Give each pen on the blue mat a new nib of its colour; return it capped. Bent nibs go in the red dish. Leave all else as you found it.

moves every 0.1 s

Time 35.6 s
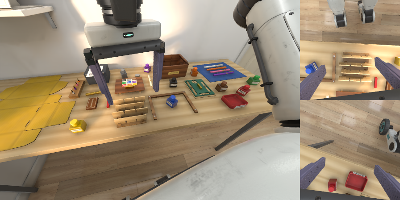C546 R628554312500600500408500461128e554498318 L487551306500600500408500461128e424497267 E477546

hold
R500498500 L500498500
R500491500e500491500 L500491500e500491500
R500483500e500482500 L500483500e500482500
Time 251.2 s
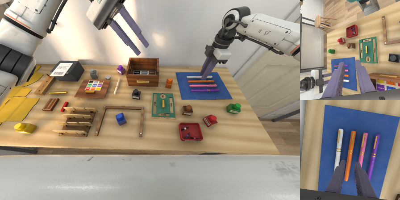C556 R574599360500600499502499400025e604531291 L493547336564571470424565492029e413536302 E500556

hold
hold
hold
R500508500
R500515500
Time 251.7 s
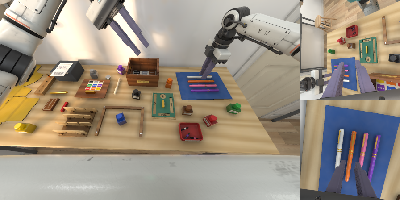C556 R574601360500600500502500400025e604531292 L493547336564571470424565492029e413536302 E500556

R500519501
R500520501
R500519500
R500515500
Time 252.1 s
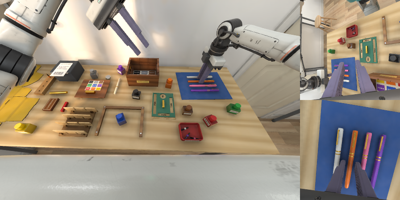C556 R574609360500600500502500400025e604535292 L493547336564571470424565492029e413536302 E500556

R500508500
R500503500
hold
hold
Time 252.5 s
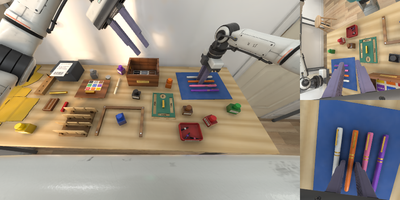C556 R574611361500600500502500400025e604536292 L493547336564571470424565492029e413536302 E500556

R500500500500500500475
hold
hold
hold
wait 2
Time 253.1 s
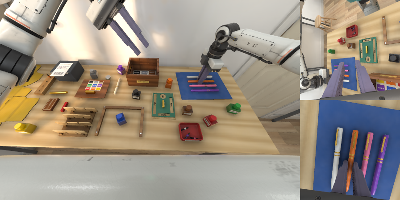C556 R574611361500600500502500400012e604536292 L493547336564571470424565492029e413536302 E500556

R500498500
R500489500 L499498501
R499479499 L498498501
R496470498502496501500 L504504498500500499500
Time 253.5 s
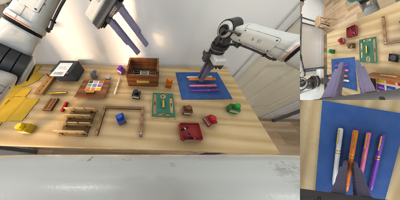C556 R574605360500600500502500400012e604534292 L493546336564571470424565492029e413536302 E500556

R491465496503489501500 L509511495
R482470491506477503500 L508509496
R473479486509466505500
R467484484511460506500
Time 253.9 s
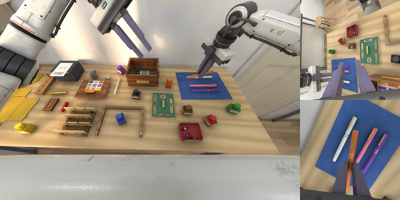C556 R565593356493599510541513409012e610530287 L495549335564570470425565492029e413538302 E500556

R465485483511458506500e516498485
R465486482511458506500
R465485481512458507500
R465486480512458507500
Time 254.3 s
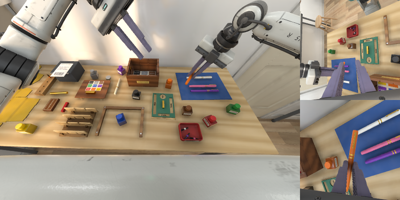C556 R549588348474595518584531455012e616531281 L495550335564570470425565492029e413539301 E500556

R465485480513458505500
R465485482517461502500
R466484483522463501500
R467484483525464500500
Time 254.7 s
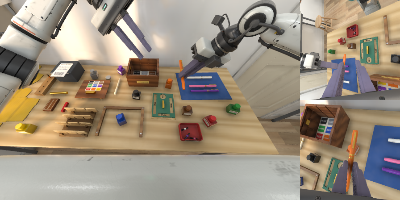C556 R534581340460588525591536519012e619533277 L495550335564570470425565492029e413539301 E500556

R466484482526464500500
R465484482526464500500e506501493
R466484482525465500500e503501495
R469485483523468500500e501503498
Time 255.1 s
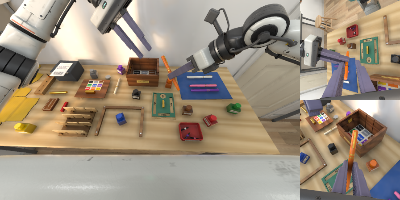C556 R519573332445577532566517573012e621533275 L495549334564570470425565492029e413538301 E500556

R473487484520471500500e501502499
R480490488515478500500e500502500
R487493492510486500500
R493497496505493500500
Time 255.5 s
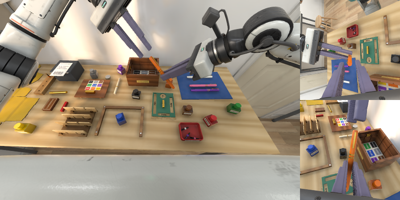C556 R512569327436571530543500590012e621533275 L495549334564570470425565492029e413538302 E500556

hold
R500500500
hold
L500501500
L503505498
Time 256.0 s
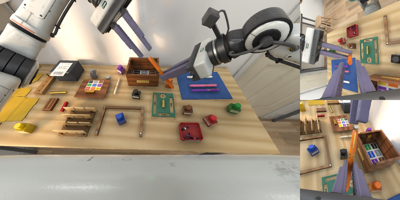C556 R511569327436571530542500591012e621533275 L495549334564570470425565492029e413538302 E500556

L507509496
L510512495
L512513495
L511512495
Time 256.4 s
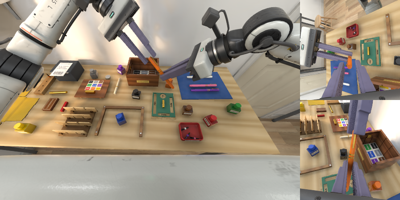C556 R511569327436571530542500591012e621533275 L499554333564570470425565492029e414541301 E500556

L509509496
L505505497
hold
hold
hold
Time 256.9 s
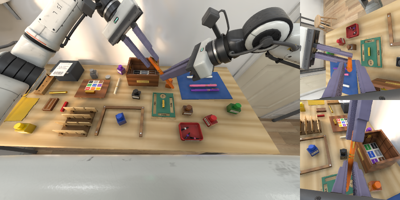C556 R511569327436571530542500591012e621533275 L502556331564570470425565492029e414543301 E500556

L500500500500500500471
hold
hold
hold
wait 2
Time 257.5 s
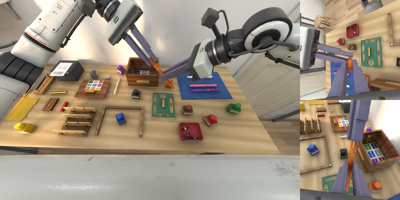C556 R511569327436571530542500591012e621533275 L502556331564570470425565492015e414543301 E500556

L499500501498497501500
L499501501485483507500
L499501500472469514500e494490499
L499500500466462517500
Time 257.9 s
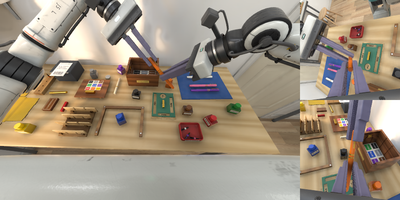C556 R511569327436571529542500591012e621534275 L502556331565570470425553461015e413541301 E500556

L500500500465461517500
L500501500464461517500
L499501500464461516500
L499500500465461516500
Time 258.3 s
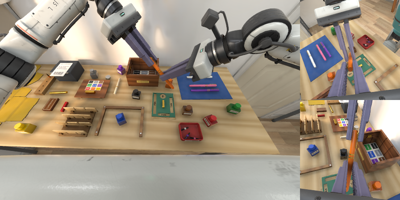C556 R511569327436571530542500591012e621534275 L502557331565570471452507413015e411538301 E500556

L499500499465462517500
L500500500464462517500
L500500500464461517500
L500500499464461517500
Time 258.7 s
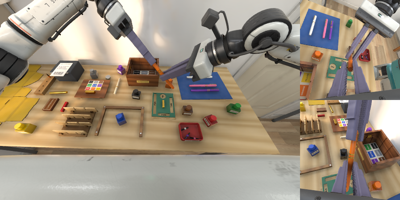C556 R511569327436571530542500591012e621534275 L502557332565570470519448417015e409534300 E500556

L500500499465461517500
L500500499465461516500
L500500499465461516500
L500500500464461517500
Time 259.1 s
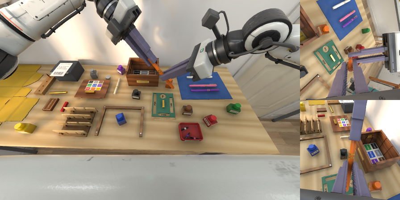C556 R511569327436571530542500591012e621534275 L502557331565570471567429479015e407530299 E500556

L500499500464461517500
L500500500465461516500e497486498
L500500500465461516500
L500500500465461517500
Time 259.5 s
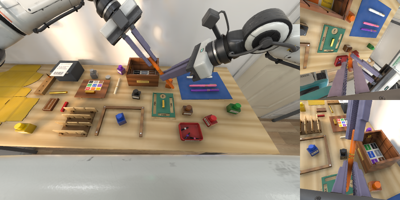C556 R511569327436571530542500591012e621534275 L502557331565570471574451547015e406525299 E500556

L500500500465461517500
L500500500465461516500
L500500500465461516500
L500500501465461517500
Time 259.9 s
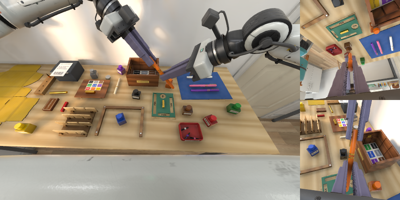C556 R511569327436571530542500591012e621534275 L502556331565570470529513595015e406519298 E500556

L500500501467464516500
L500500501479477510500
hold
hold
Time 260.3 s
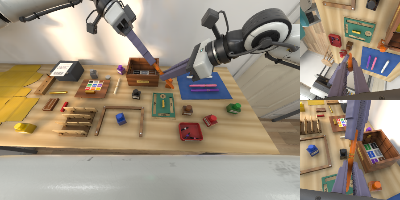C556 R511569327436571530542500591012e621534275 L502556331564570470492545589015e407516297 E500556

hold
L500501500501500500514
hold
hold
L500500500
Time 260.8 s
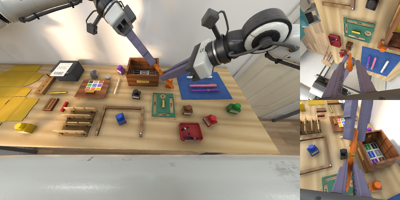C556 R511569327436571530542500591012e621534275 L502557331565570470493544589029e407516297 E500556

L500499500508508497500
L500499500522524490500
L500500500532535485500
L500501500535539484500
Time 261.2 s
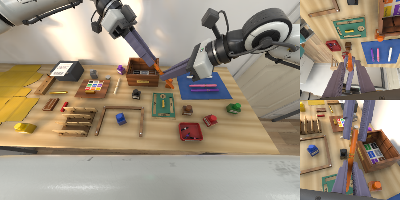C556 R511569327436571530542500591012e621534275 L502556332565570471525517595029e406519298 E500556

L500500500536539484500
L501500500536539484500
L500500500535539484500e502509502
L500500500535539483500
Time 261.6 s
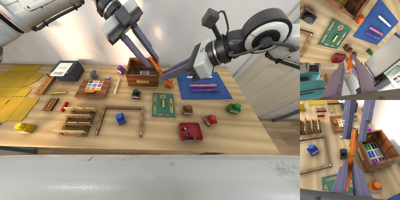C556 R511569327436571530542500591012e621534275 L502556332564571470571461559029e407524299 E500556

L500500500535539483500
L500501500536539484500
L500500500536539484500
L500500499535539484500
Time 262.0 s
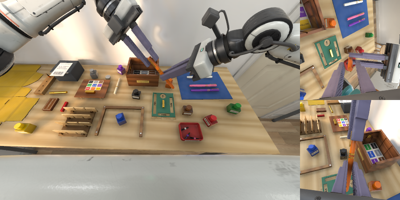C556 R511569327436571530542500591012e621533275 L501556332564571471570430483029e408529300 E500556

L500500500535539483500
L500500500535539483500
L500500500536538484500
L500500500536539484500
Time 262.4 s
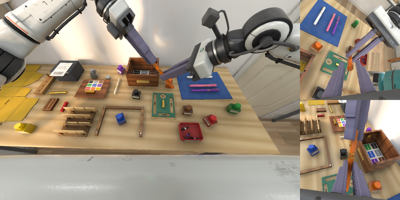C556 R511569327436571530542500591012e621533275 L501556331564571471523445420029e409534300 E500556

L501500500535539484500
L501500500535539484500
L500500500535539484500
L500500500535539484500
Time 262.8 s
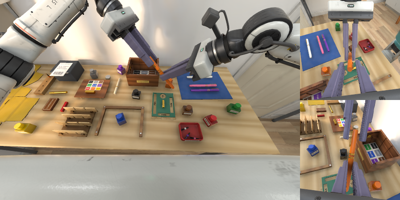C556 R511569327436571530542500591012e621533275 L502556331564571471462496408029e411538301 E500556

L500500500535539483500
L500500500536539483500
L500500500536539484500
L500500500536539484500
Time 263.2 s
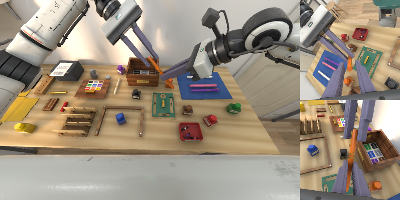C556 R511569327436571530542500591012e621533275 L502556332565570471425550456029e413542301 E500556

L500500500527530488500
L500501500513515494500
L500500500
hold
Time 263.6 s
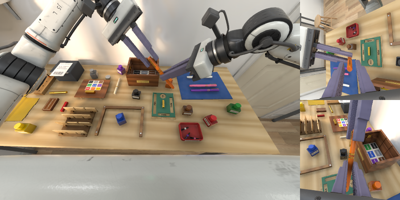C556 R511569327436571530542500591012e621533275 L502556332565570470425566492029e414543301 E500556

hold
L500500500500500500471
hold
hold
hold
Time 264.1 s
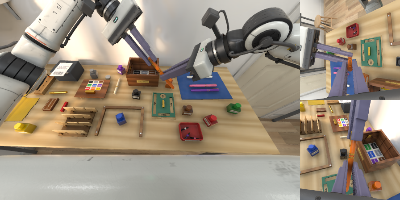C556 R511569327436571530542500591012e621533275 L502556332565570470425566492013e414543301 E500556

R500500500
hold
L500500500492491504500
L500500500478475511500e495493499
L500500500468465515500
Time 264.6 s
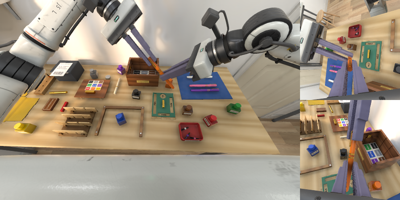C556 R511569327436571530542500591012e621534275 L502556332564571470424557469013e413542301 E500556

L500500500465462516500
L500500500465461516500
L499499500465461516500
L499499500465461517500
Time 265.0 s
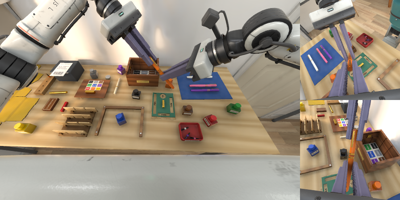C556 R511569327436571530542500591012e621534275 L501556331565570470446515417013e411539301 E500556

L500499500464461517500
L500500500464460516500
L499500500465461516500
L499499501465461517500
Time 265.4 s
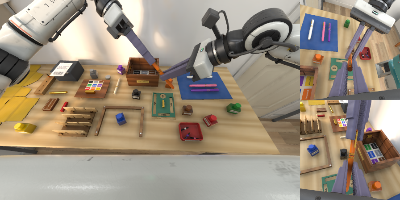C556 R511569327436571530542500591012e621534275 L501556331565570470511453412013e409535300 E500556

L499499501465461517500e495486499
L500499500465461517500
L499500500465461517500
L499500501465461516500
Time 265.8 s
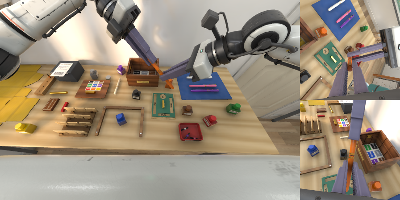C556 R511569327436571530542500591012e621534275 L501557332564570470563429469013e408530300 E500556

L499499501465461517500
L499499501465461517500
L499499500465461517500
L499499500464461517500
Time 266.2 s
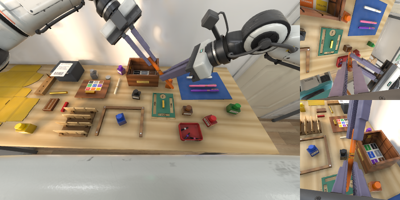C556 R511569327436571530542500591012e621534275 L501556332565570470576446537013e407526299 E500556

L499499501464461517500
L499499501465461517500
L498499500465461517500e498483496
L498499500465461517500
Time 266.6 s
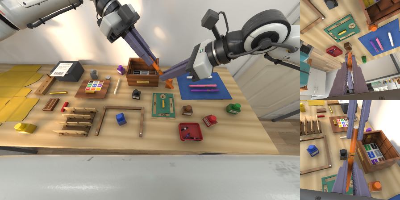C556 R511569327436570530542500591012e621534275 L501556332565570470537506593013e406520298 E500556

L499499501465461517500
L499499500472470513500
L500500500486486506500
hold
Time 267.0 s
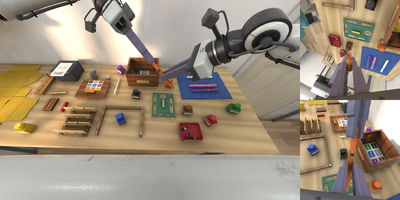C556 R511569327436571530542500591012e621534275 L501555332564570470492544589013e406515297 E500556

L500500500500500500500
hold
L496496501
L490489504
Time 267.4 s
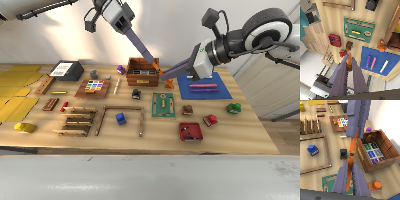C556 R511569327436571530542500591012e621534275 L500555332564570470492545589013e406515297 E500556

L483481508
L479477510
L474484508503504503500
L469499505508511507500
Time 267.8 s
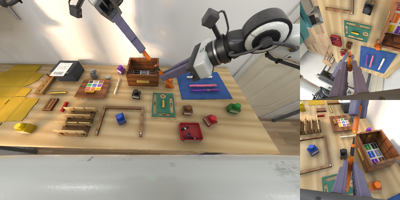C556 R511569327436571530542500591012e621534275 L493547335564571470493544590013e406512296 E500556

L468520500514518512500
L470540495519525516500
L471551492521528519500
L471554492521529519500
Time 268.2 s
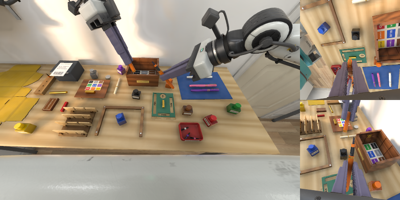C556 R511569327436571530542500591012e621534275 L478562334535590475519520596013e405510295 E500556

L471553493521528518500
L473552495521527518500
L479551496517522514500
L486550498510514509500e496510501
